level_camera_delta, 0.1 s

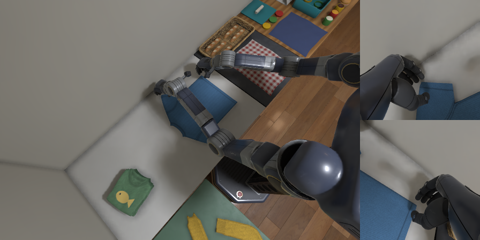R 98 883 610, 0 100 0, -72 0 69, 24, tips 16 28 124, 21 67 125, 4 69 125, -12 68 122, -28 70 109. L -111 883 495, 0 100 0, 73 0 -69, 30, tips 15 -25 124, 21 -69 125, 4 -69 125, -12 -70 122, -28 -72 109. Base. Camera 930, -4 94 35, 100 4 0

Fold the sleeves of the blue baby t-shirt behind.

R498508499500500500491t500505499i500497500m500499499r500500500l500500500 L499508499500500500501t500500500i500500500m500500500r500500500l500500500 B500500500
